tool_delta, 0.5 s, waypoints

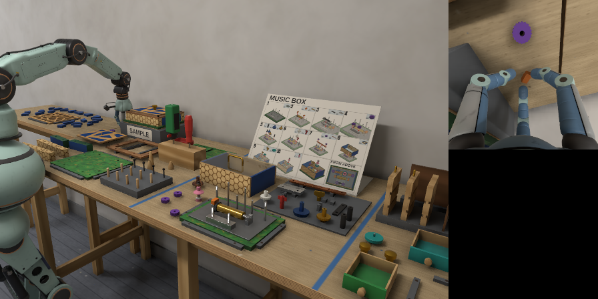R -517 440 1788, -2 99 13, -15 -13 98, 31, tips 0 -23 147, 20 11 146, -21 12 147. Base. Camera 466, 0 30 95, 100 -1 0

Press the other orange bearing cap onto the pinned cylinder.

R500499509500500500491t500504500i496498500m505497500 B500500500
